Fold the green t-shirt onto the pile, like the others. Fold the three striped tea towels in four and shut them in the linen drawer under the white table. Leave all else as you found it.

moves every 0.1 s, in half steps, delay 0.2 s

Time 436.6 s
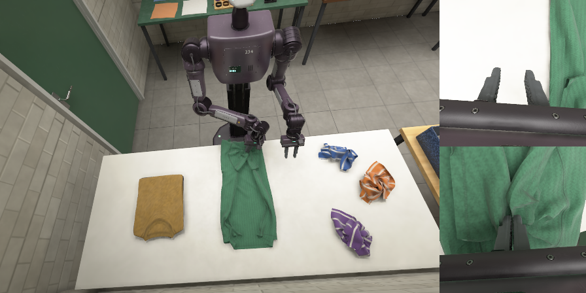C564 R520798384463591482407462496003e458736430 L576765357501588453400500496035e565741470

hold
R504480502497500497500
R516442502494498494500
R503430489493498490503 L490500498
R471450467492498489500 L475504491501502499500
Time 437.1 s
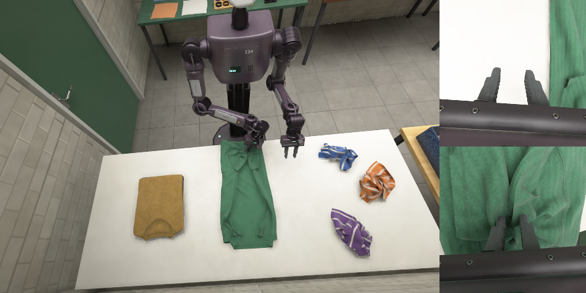C564 R520797384464591481407463497020e457736429 L576765357501588453400500496035e565741470

R449468452493498487506 L465506484503502500500
R445472448493498487500 L462506481503500500500
R445472448493500487509 L462508484504500499500
R446470449493500487500 L464508485
R449470449493498487503 L465506484503500500500
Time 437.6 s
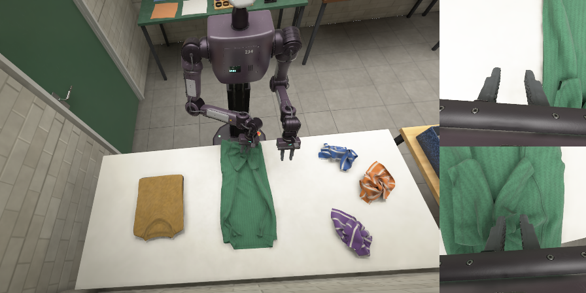C564 R513784375475593474404474497026e446736430 L569767354501589455400500497035e571741466

R449470449492498486500 L465506484504500502500
R447470448492498486500 L464506482504500502500
R447470448493498487500 L462506484
R452478447493500490500 L459508481503500500500
R454494444495500491500 L455512476
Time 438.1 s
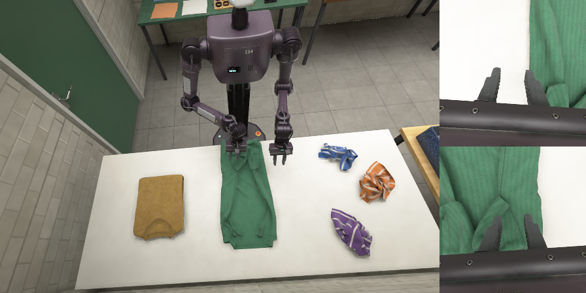C564 R498775360489594468401487497032e440737439 L560769348501591458400500497035e576741458

R457504441496500493503 L451512472503502500500
R456508442496500493500 L450512471503502500500
R457506441496500493500 L448512469503500500500
R459506443496500493500 L450512471503500500500
R467502457497500494500 L461508479501500501500
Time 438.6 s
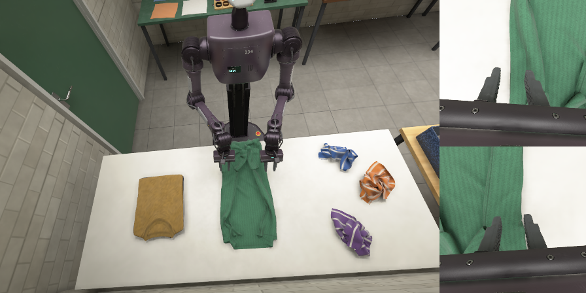C564 R485774343498593464400496496032e448740444 L547773341502592461400501497035e575740446

R485500484 L482502493
hold
R501496504 L501498504
hold
hold
